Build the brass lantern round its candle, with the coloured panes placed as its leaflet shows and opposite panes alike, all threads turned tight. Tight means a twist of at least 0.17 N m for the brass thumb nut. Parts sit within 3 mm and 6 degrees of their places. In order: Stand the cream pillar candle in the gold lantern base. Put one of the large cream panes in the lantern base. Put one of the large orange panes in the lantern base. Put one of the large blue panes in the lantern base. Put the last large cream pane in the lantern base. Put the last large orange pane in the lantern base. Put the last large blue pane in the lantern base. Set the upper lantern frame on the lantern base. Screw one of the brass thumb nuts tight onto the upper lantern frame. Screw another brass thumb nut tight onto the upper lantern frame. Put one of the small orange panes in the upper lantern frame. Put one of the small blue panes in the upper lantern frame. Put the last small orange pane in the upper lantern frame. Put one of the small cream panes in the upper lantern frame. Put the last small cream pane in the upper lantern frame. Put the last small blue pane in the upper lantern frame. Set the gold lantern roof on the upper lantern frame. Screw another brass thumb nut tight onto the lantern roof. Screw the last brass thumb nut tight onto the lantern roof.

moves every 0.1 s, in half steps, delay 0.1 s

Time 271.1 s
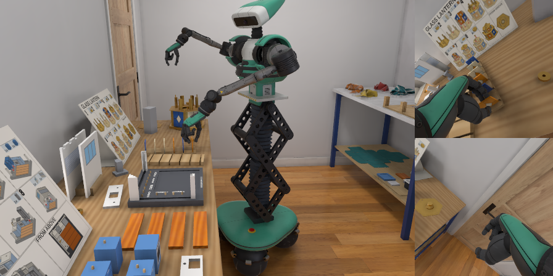C517 R444547803500600500401500484019t515524624i515571625m506543574r490540566l478539559e536528849 L484615609500600500599500512017t515469624i523438625m506437626r490460566l479461560e584531599

hold
hold
L501498498
hold
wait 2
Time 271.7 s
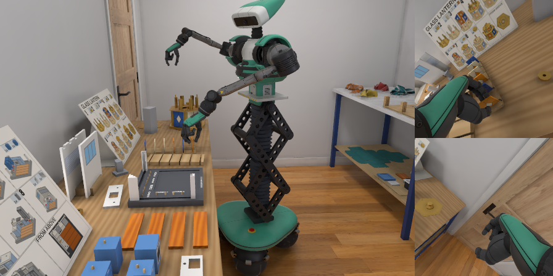C517 R444547803500600500401500484019t515524624i515571625m506543574r490540566l478539559e536528849 L484615609500600500599500512017t515469624i523438625m506437626r490460566l479461560e584531599

Lt500495500i500505500m500506500
hold
Li500506500m500506500
Lt500496500i500506500m500506500
Lt500496500i500506500m500506500
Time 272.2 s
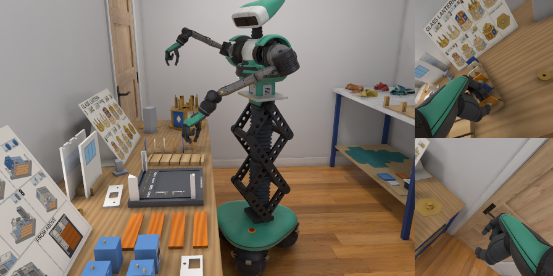C517 R444547803500600500401500484019t515524624i515571625m506543574r490540566l478539559e536528849 L484615609500600500599500512007t515465624i523442626m506443626r490460566l479461560e584531599

Lt500496500i500506499m500505499
Lt500497499i500502499m500502498
Lt501490496i499505498m500505497r500500498l500500498
Lt502482493i498508497m499508496r500500497l501500497
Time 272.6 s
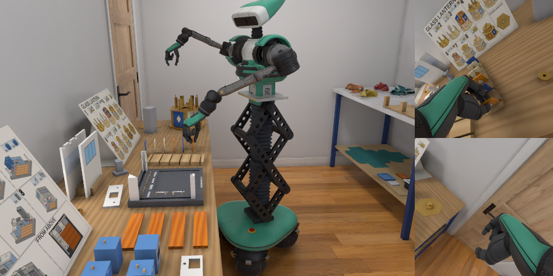C517 R444547803500600500401500484019t515524624i515571625m506543574r490540566l478539559e536528849 L484615609500600500599500512001t515463625i524447626m506447626r490460566l479461560e584531599

Lt502481492i497509496m499510495
L500490500t502481493i497510496r500500497l501499497
L500472500m500510495r500500497
L500452500l500500498
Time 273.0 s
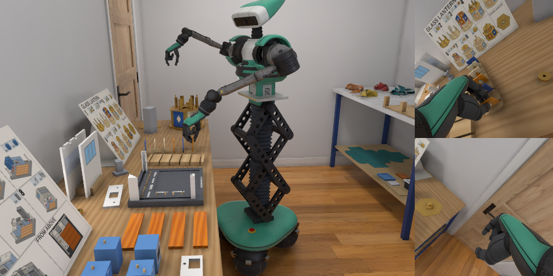C517 R444547803500600500401500484019t515524624i515571625m506543574r490540566l478539559e536528849 L484614609500600500599500512000t515461624i523447625m506447625r490460562l479460556e584531599

L500436500r500500497l500500498
L500434500
L500442500r500499497l500499498
L500462500
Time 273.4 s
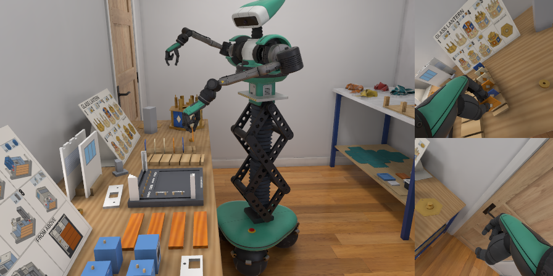C517 R444547803500600500401500484019t515524624i515571625m506543574r490540566l478539559e536528849 L484601609500600500599500512000t515461624i523447626m507447625r490460559l479460554e589529599

L499482502r500499498l500499498
L499496502500500500500
L500500500
Lr499499499l500499499
hold
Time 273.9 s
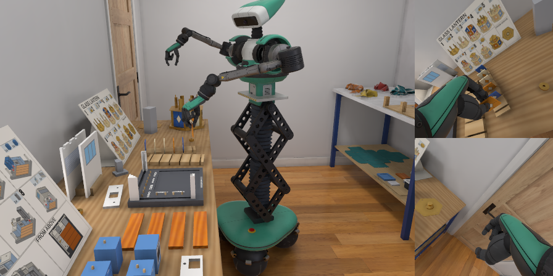C517 R444547803500600500401500484019t515524624i515571625m506543574r490540566l478539559e536528849 L484598609500600500599500512000t515461624i523447626m507447625r491459557l478459552e590529599

Lr500502501
Lr500502501
Lr500502501
Lr500502501
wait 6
L499480502
L498458506
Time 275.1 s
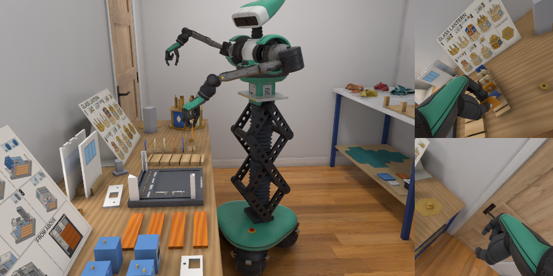C517 R444547803500600500401500484019t515524624i515571625m506543574r490540566l478539559e536528849 L484598609500600500599500512000t515461624i523447626m507447625r490462558l478458551e590529599

L493434522500498500500
L489420542500496500500
L483424570500494500500
Re500502500 L476436592500494500500e456476499
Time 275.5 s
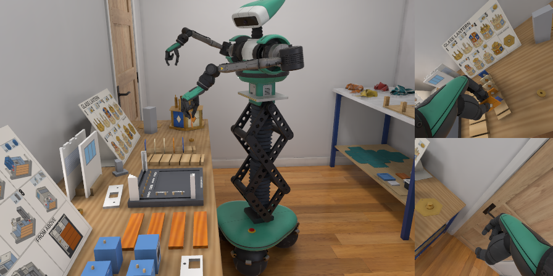C517 R444547803500600500401500484019t515524624i515571625m506543574r490540566l478539559e536528849 L483585614500600500599500514000t515461624i523447626m507447625r490462558l478458551e590527599

L471452606499492502500e438472503
L470464610499492502500e421472509
L471474613500492500500e412474514
L471472613500492500500
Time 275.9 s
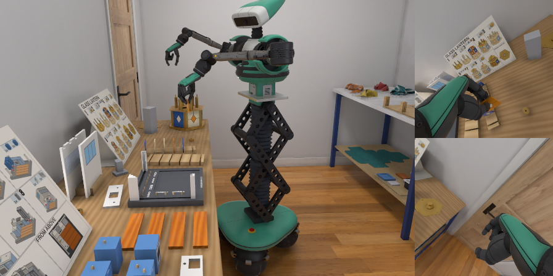C517 R444547803500600500401500484019t515524624i515571625m506543574r490540566l478539559e536528849 L477574636499600500598501519000t515461624i523447626m507447625r490462558l478458551e578522599

L471472613499492502500
L471472613499492502500
L468472613502492501500e398468553
L462474611502492501500e401468563
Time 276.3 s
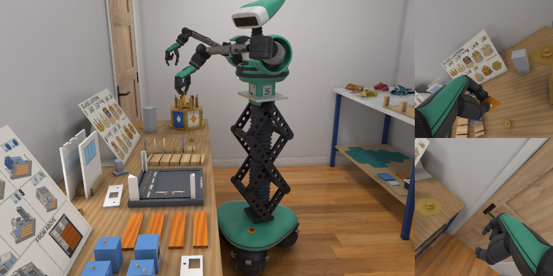C517 R444547803500600500401500484019t515524624i515571625m506543574r490540566l478539559e536528849 L471568660498600499597502525000t515461624i523447626m507447625r490462558l478458551e557516606

L457472610499492502500e404466575
L457474610499492502500
L462472611500492503500
L468474613500492503500
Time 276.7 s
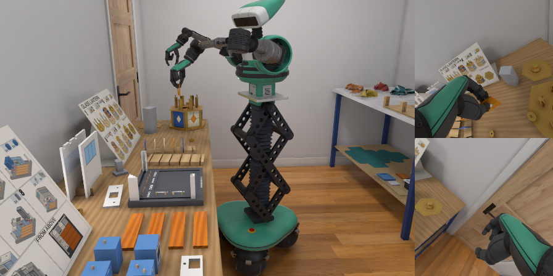C517 R444547803500600500401500484019t515524624i515571625m506543574r490540566l478539559e535529849 L463563685498600500595502531000t515461624i523447626m507447625r490462558l478458551e536509622

L475480616500492503500e436482602
L482490614500492503500e447484605
L489514594499494504500
L494540568499496502500
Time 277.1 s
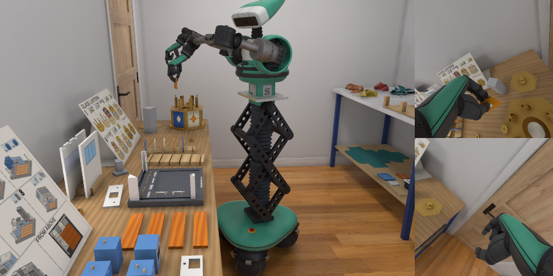C517 R444547803500600500401500484019t515524624i515571625m506543574r490540566l478539559e536528849 L457558710497600500593503537000t515461624i523447626m507447625r490462558l478458551e522506643

L496546535
L500540510502498501500
L501522498
L501508498
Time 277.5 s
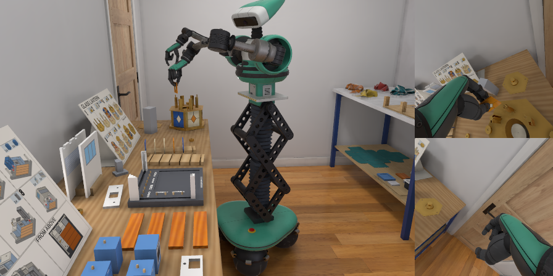C517 R444547803500600500401500484019t515524624i515571625m506543574r490540566l478539559e536528849 L456567720496600499592504540000t515461624i523447626m507447625r490462558l478458551e517510652

hold
hold
hold
hold
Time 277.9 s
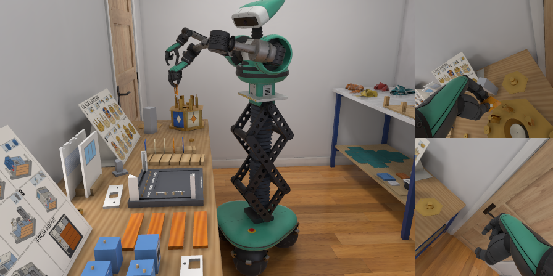C517 R444547803500600500401500484019t515524624i515571625m506543574r490540566l478539559e536528849 L456568720496600500592504540000t515461624i523447626m507447625r490462558l478458551e517511652

hold
L507506498500496500500
L510512497499492502500
L511514498500490503500
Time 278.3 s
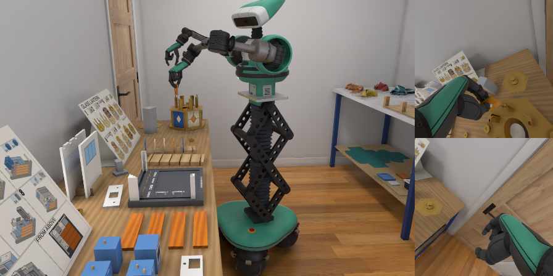C517 R444547803500600500401500484019t515524624i515571625m506543574r490540566l478539559e536528849 L457569719496600499591504542000t515461624i523447626m507447625r490462558l478458551e517511652

L511512498502492501500
L507508498500496500500
hold
hold
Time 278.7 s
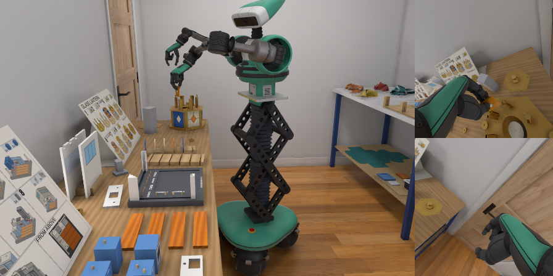C517 R444547803500600500401500484019t515524624i515571625m506543574r490540566l478539559e536528849 L459572719495600499589505546000t515461624i523447626m507447625r490462558l478458551e517512652

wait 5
L502500501
L500504503
L500508500
L500510500
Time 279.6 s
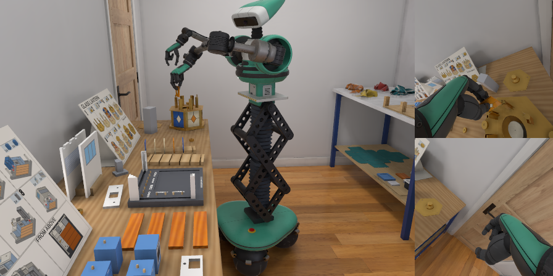C517 R444547803500600500401500484019t515524624i515571625m506543574r490540566l478539559e536528849 L459572719495600499589505546000t515461624i523447626m507447625r490462558l478458551e517512653

L500510500
L500510500
L501508498
L501508498
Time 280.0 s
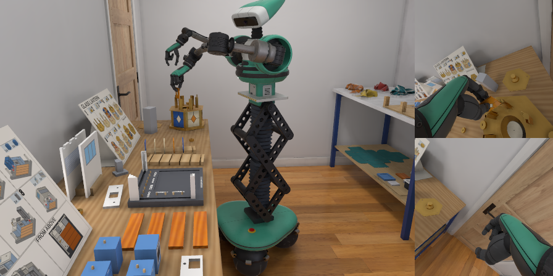C517 R444547803500600500401500484019t515524624i515571625m506543574r490540566l478539559e536528849 L458574719495600499589505546000t515461624i523447626m507447625r490462558l478458551e517513653

L500510500e499498504
L500508500
hold
hold
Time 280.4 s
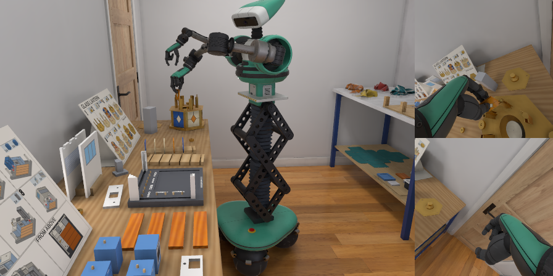C517 R444547803500600500401500484019t515524624i515571625m506543574r490540566l478539559e536529849 L458576719495600499589505546000t515461624i523447626m507447625r490462558l478458551e516513653

L501516498
L501534498
L500544500
L500546500
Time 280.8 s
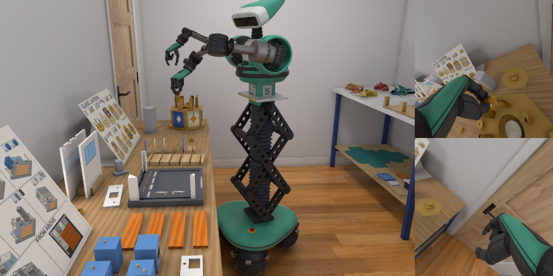C517 R444547803500600500401500484019t515524624i515571625m506543574r490540566l478539559e535529849 L459580719495600499589505546000t515461624i523447626m507447625r490462558l478458551e516515653

L502538501
L502528501
L502514501
hold
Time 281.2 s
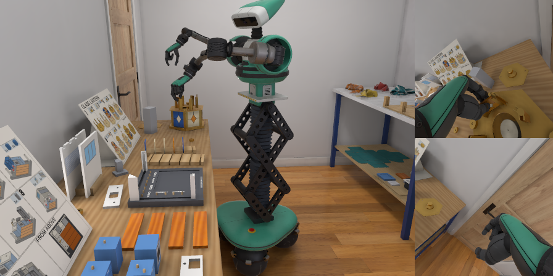C517 R444547803500600500401500484019t515524624i515571625m506543574r490540566l478539559e535529849 L458588719495600499589505546000t515461624i523447626m507447626r490462558l478458551e515520654

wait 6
Lt501491497i499505498m499505498
Lt500501500i500501500m500501500
Li500499500m500499500
Lt500502500i500499500m500498500
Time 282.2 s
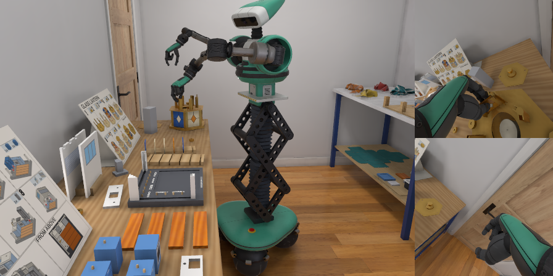C517 R444547803500600500401500484019t515524624i515571625m506543574r490540566l478539559e535529849 L458589719495600499589505546000t515461624i524446626m507447626r490462558l478458551e515520654

Li499498499m500498499
Lt500502500i499497500m500498500
Lt500507500i500491499m500492499r500499503l501502502
Lt500505501i501493500r500500503l500501503
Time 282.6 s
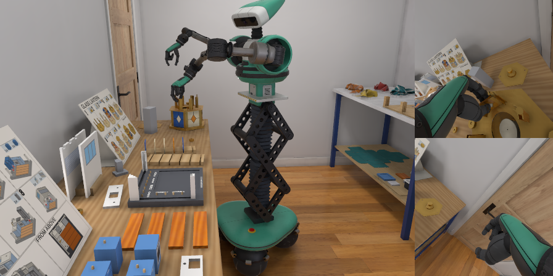C517 R444547803500600500401500484019t515524624i515571625m506543574r490540566l478539559e536529849 L459589719495600499589505546006t515464624i523443626m507444626r490462558l478458551e515520654

Lt500504500r500498506l500502506
Li500499500r500499504l500501504
Lr500499503
Ll500500502
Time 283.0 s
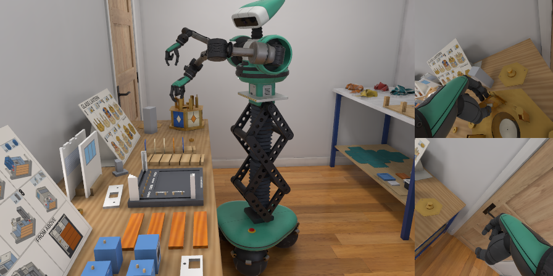C517 R444547803500600500401500484019t515524624i515571625m506543574r490540566l478539559e536529849 L459589719495600499589505546017t515469624i523437625m507437625r490461565l478460557e515520654

Lr500499501
Lr500499501
Ll501500501
L503490500
L502472501e501482498
L500454500l500501501e505472496
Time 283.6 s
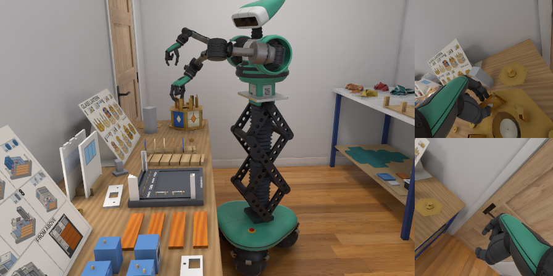C517 R444547803500600500401500484019t515524624i515571625m506543574r490540566l478539559e535529849 L459588719495600499589505546017t515469624i523437625m507437625r490460566l479460559e515520654

L498444499e506470495
L502432491e511466486
L500414477
L502426447500504500500
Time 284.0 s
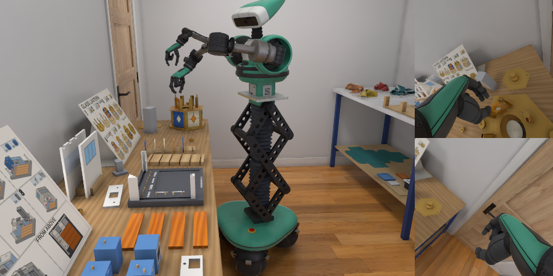C517 R444547803500600500401500484019t515524624i515571625m506543574r490540566l478539559e536528849 L459574718495600499589505546017t515469624i523437625m507437625r490460566l479461560e517513652

L509470407501508498500
L517502383501510498500e553500395
L523520375500512497500e566508392
L524524378501512496500e574514398
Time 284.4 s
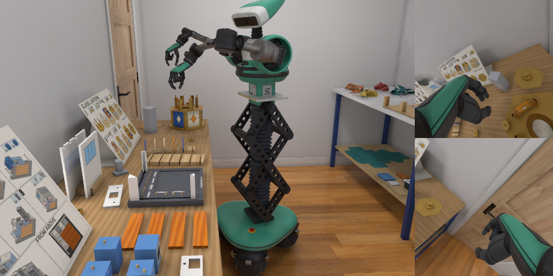C517 R444547803500600500401500484019t515524624i515571625m506543574r490540566l478539559e536528849 L461568698495600500591505540017t515469624i523437625m507437625r490460566l479461560e525509635

L521526381501512496500e581516408
L519526382500510497500e587518417
L517526380500510497500e591524425
L517522380501510498500e592526437
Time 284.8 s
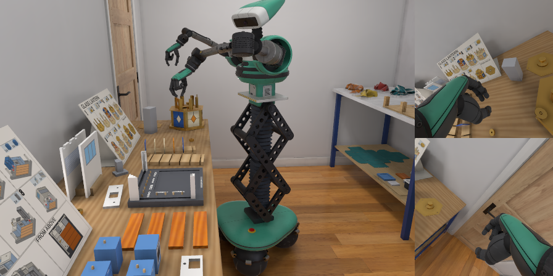C517 R444547803500600500401500484019t515524624i515571625m506543574r490540566l478539559e535529849 L465574671497600500595503533017t515469624i523437625m507437625r490460566l479461560e542513615

L518528379501512498500e590526450
L518528379500512497500e587522460
L518526379500510497500
L517526380501510498500
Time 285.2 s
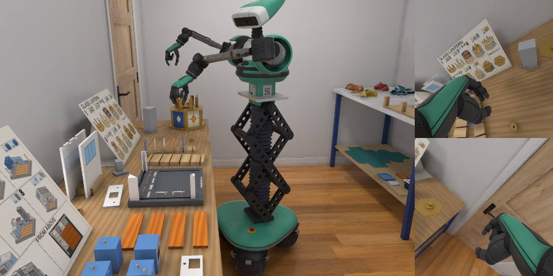C517 R444547803500600500401500484019t515524624i515571625m506543574r490540566l478539559e536528849 L469580645498600500597501524017t515469624i523437625m507437625r490460566l479461560e562518603

L517526380500510500500
L516532382498510499500
L517546388498510499500
L513562410500508500500e521510496
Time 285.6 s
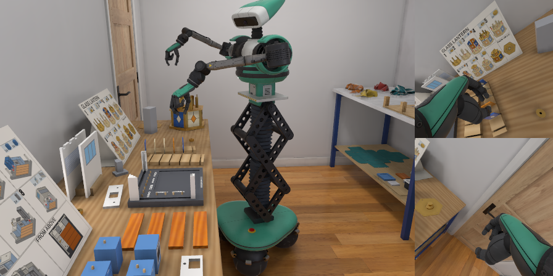C517 R444547803500600500401500484019t515524624i515571625m506543574r490540566l478539559e536528849 L472587619500600500599500517017t515469624i523437625m507437625r490460566l479461560e576524599

L509578442500506500500e503510500
L503574472
L503560492
L501536498
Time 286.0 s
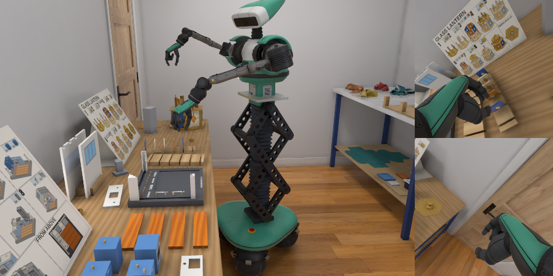C517 R444547803500600500401500484019t515524624i515571625m506543574r490540566l478539559e536529849 L474602608500600500599500513017t515469624i523437625m507437625r490460566l479461560e578527599

L502516501
hold
hold
hold
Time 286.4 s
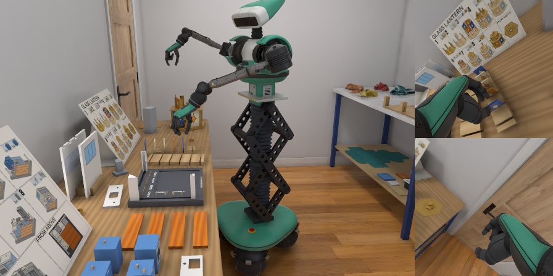C517 R444547803500600500401500484019t515524624i515571625m506543574r490540566l478539559e535529849 L474605608500600500599500513017t515469624i523437625m507437625r490460566l479461560e577528599

hold
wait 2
L500510500
L500522500
L502532501
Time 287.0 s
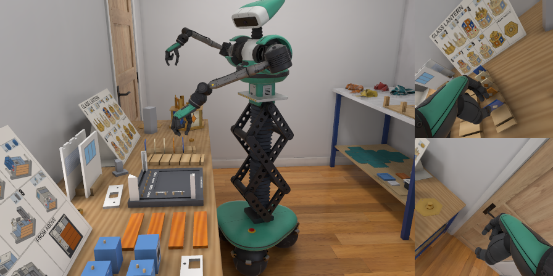C517 R444547803500600500401500484019t515524624i515571625m506543574r490540566l478539559e535529849 L474607608500600500599500513017t515469624i523437625m507437625r490460566l479461560e577528599

L500536500
L499534502500502500500
L500526500
L502514501
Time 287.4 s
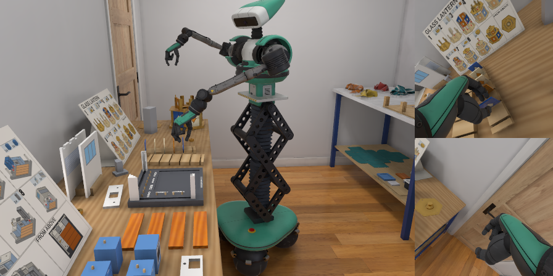C517 R444547803500600500401500484019t515524624i515571625m506543574r490540566l478539559e535529849 L474614608500600500599500512017t515469624i523437625m507437625r490460566l479461560e574530599

hold
hold
hold
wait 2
L498500499
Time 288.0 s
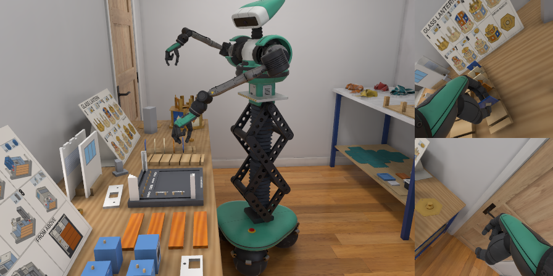C517 R444547803500600500401500484019t515524624i515571625m506543574r490540566l478539559e535529849 L474615608500600500599500512017t515469624i523437625m507437625r490460566l479461560e574531600

hold
hold
hold
Lt500496500i500504500m500505500
hold
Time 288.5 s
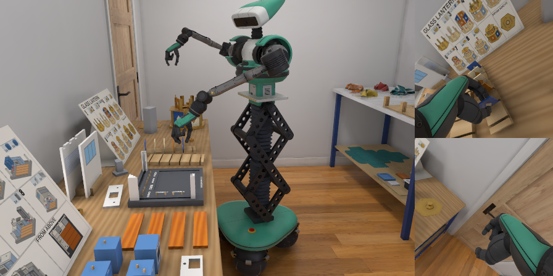C517 R444547803500600500401500484019t515524624i515571625m506543574r490540566l478539559e535529849 L474615608500600500599500512017t515469624i523437625m507437625r490460566l479461560e574531600

Li500505500m500505500
Lt500497500i500505500m500505500
Lt500497500i500505500m500505500
Lt500497500i500505500m500505500
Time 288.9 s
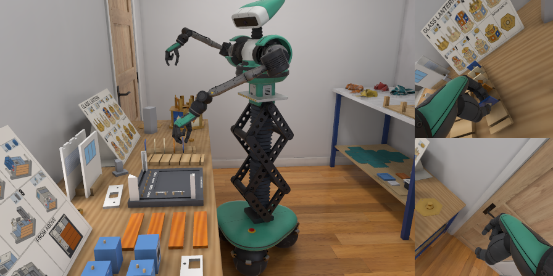C517 R444547803500600500401500484019t515524624i515571625m506543574r490540566l478539559e535529849 L474615608500600500599500512008t515465624i523442625m507443625r490460566l479461560e574531600

Lt500496500i500505500m500505500
Lt499500500i500502500m499501500
Lt500493498i499503499m499503498r500500499l500499499
Lt501485494i498506497m499506496r500500497l501500497
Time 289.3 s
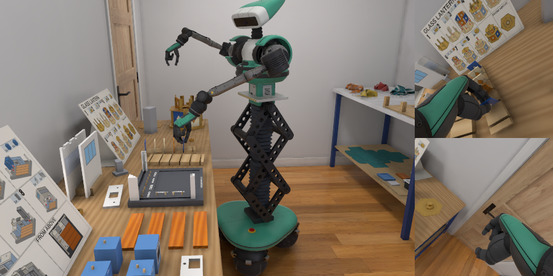C517 R444547803500600500401500484019t515524624i515571625m506543574r490540566l478539559e535529849 L473615608500600500599500512002t515463625i524447626m507447626r490460566l479461560e574531600

Lt502480492i498508496m499509495
Lr500500497l501500497
L500490500i498510496m499510495r500500497l501500497
L500472500
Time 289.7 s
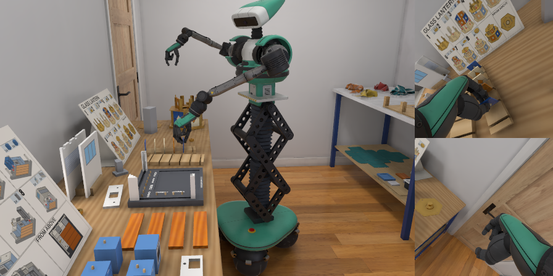C517 R444547803500600500401500484019t515524624i515571625m506543574r490540566l478539559e535529849 L473616608500600500599500512000t515461624i523447625m506447625r490460563l479461557e574531600

L500452500r500500497l500500498
L500436500r500500497l500500498
L500434500
L499442502e511482498
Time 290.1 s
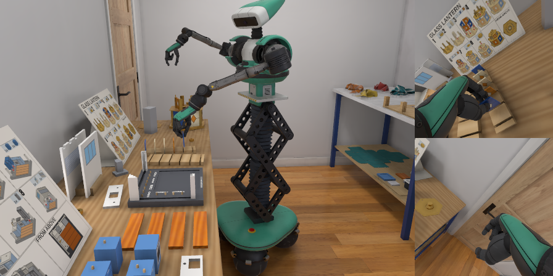C517 R444547803500600500401500484019t515524624i515571625m506543574r490540566l478539559e535529849 L473606608500600500599500512000t515461624i523447625m505448625r491460559l479461554e577529599

L500462500m500509496r499499498l500499499
L500482500
hold
Lr500498499l500499499
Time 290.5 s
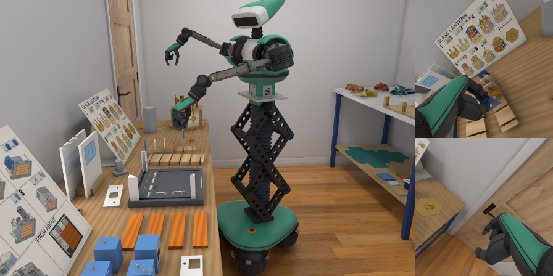C517 R444547803500600500401500484019t515524624i515571625m506543574r490540566l478539559e536529849 L474598608500600500599500512000t515461624i523447625m506447625r490460557l479460552e579526599

hold
Lm499509495r500502501
Lr500502501
hold
Lr500502501
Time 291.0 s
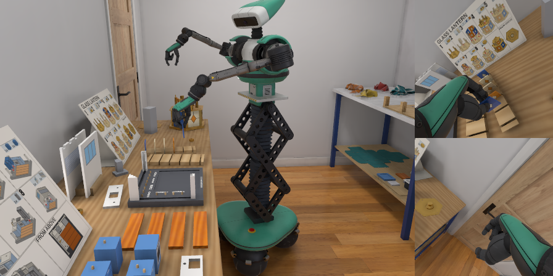C517 R444547803500600500401500484019t515524624i515571625m506543574r490540566l478539559e536529849 L474598608500600500599500512000t515461624i523447625m506448625r490460557l478459551e579526599

hold
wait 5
L499478502
L500454507500502500500
L500432527500510500500
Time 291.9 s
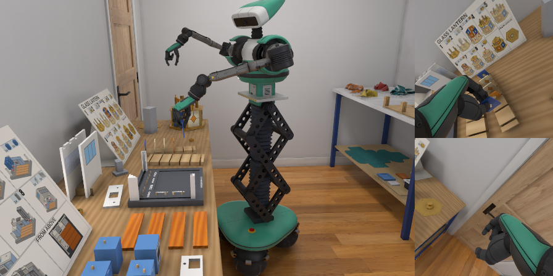C517 R444547803500600500401500484019t515524624i515571625m506543574r490540566l478539559e536529849 L473596608500600500599500512000t515461624i523447625m505448625r490462558l478459551e579526599

L499418552500520500500
L499424579500530500500
L498440603500540500500
L495456616500544500500e475478504
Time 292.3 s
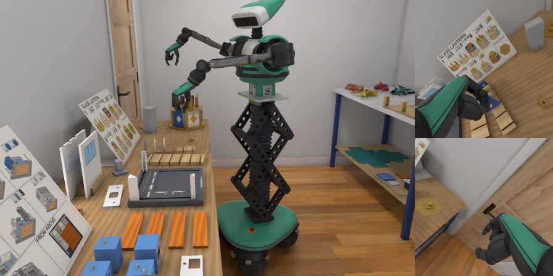C517 R444547803500600500401500484019t515524624i515571625m506543574r490540566l478539559e536529849 L473581618499600500600501499000t515461624i523447625m505448625r490462558l478459551e580523599

L496466622502546501500e462476507
L495470624502548501500
L497472625502548501500
L498470623502548501500
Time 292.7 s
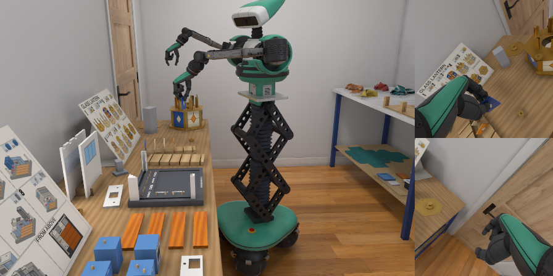C517 R444547803500600500401500484019t515524624i515571625m506543574r490540566l478539559e536528849 L473573645499600500594501465000t515461624i523447625m505448625r490462558l478459551e573519600

L498472623502548501500e433482523
L496472622503548500500e430480527
L493470622503546500500e425482534
L485470621503548502500e414492545
